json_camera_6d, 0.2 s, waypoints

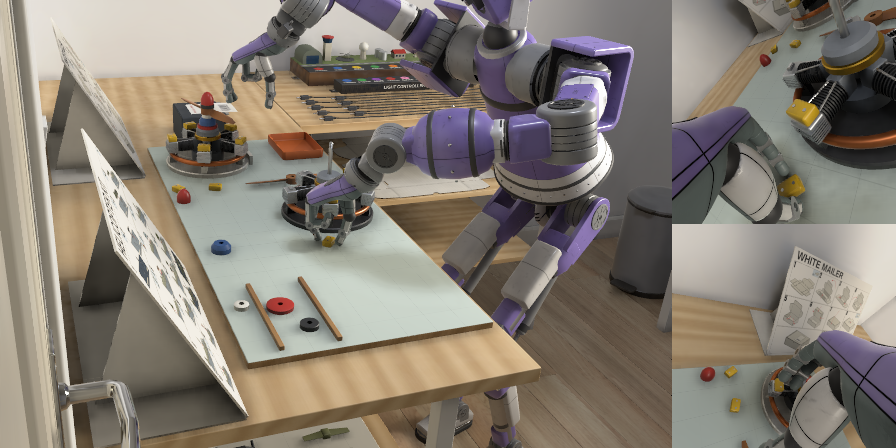R -171 -248 1586, -6 90 42, -93 -21 31, 66, tips 15 6 125, 23 88 126, 6 87 125, -10 40 66. L -14 23 1468, -5 90 42, 93 19 -30, 14, tips 15 -26 124, 15 -67 125, 7 -44 74, -10 -40 66. Base. Camera 675, 6 -90 -43
{"right": {"position": [-0.171, -0.248, 1.586], "rotation": [-0.371, 0.374, -0.850, -0.927, -0.206, 0.314], "gripper": 0.066, "thumb": [0.015, 0.006, 0.125], "index": [0.023, 0.088, 0.126], "middle": [0.006, 0.087, 0.125], "ring": [-0.010, 0.040, 0.066]}, "left": {"position": [-0.014, 0.023, 1.468], "rotation": [0.352, -0.381, 0.855, 0.935, 0.194, -0.298], "gripper": 0.014, "thumb": [0.015, -0.026, 0.124], "index": [0.015, -0.067, 0.125], "middle": [0.007, -0.044, 0.074], "ring": [-0.010, -0.040, 0.066]}, "base": [0.000, 0.000, 0.000]}

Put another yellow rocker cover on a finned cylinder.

{"right": {"position": [-0.171, -0.248, 1.586], "rotation": [-0.371, 0.374, -0.850, -0.927, -0.206, 0.314], "gripper": 0.067, "thumb": [0.015, 0.005, 0.125], "index": [0.023, 0.088, 0.126], "middle": [0.006, 0.087, 0.125], "ring": [-0.010, 0.040, 0.066]}, "left": {"position": [-0.014, 0.024, 1.469], "rotation": [0.351, -0.380, 0.856, 0.935, 0.194, -0.297], "gripper": 0.016, "thumb": [0.015, -0.025, 0.124], "index": [0.015, -0.069, 0.125], "middle": [0.006, -0.044, 0.075], "ring": [-0.010, -0.041, 0.066]}, "base": [0.000, 0.000, 0.000]}
